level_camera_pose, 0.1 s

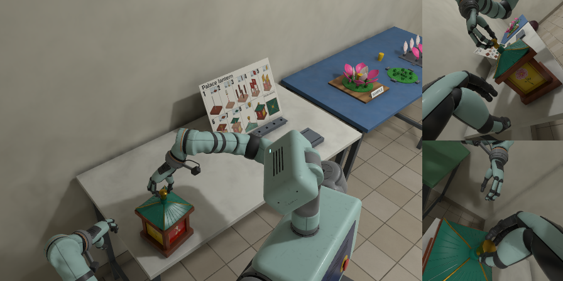R -136 931 813, 4 100 -1, -94 3 -33, 22, tips 11 22 105, 19 56 105, 3 57 104. L -291 992 680, 14 94 31, -39 34 -85, 40, tips 13 -13 104, 18 -65 105, 4 -65 105. Base. Camera 1167, 1 66 75, 100 -2 0
R466733453504600499406503467022t500500500i500500500m500500500 L427748420514594531461534415040t500500500i500500500m500500500 B500500500

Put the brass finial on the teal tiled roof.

R466733453502600497402503517007t502510498i500497499m500496499 Li500500499
